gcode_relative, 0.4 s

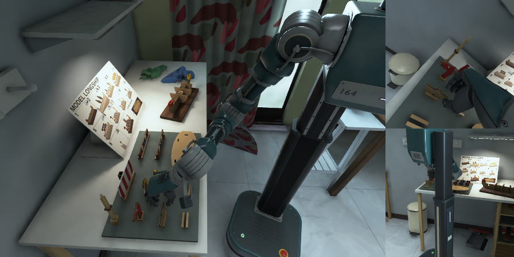R 397 -415 84, 1 0 -100, 37 -93 0, 24, tips 15 28 125, 21 67 125, 4 66 125, -12 67 122, -28 69 109. Base. Camera 653 -196 695, -68 -30 -67, -41 91 1

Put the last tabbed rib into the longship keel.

G91 G1 X-1.9 Y3.0 Z-27.2
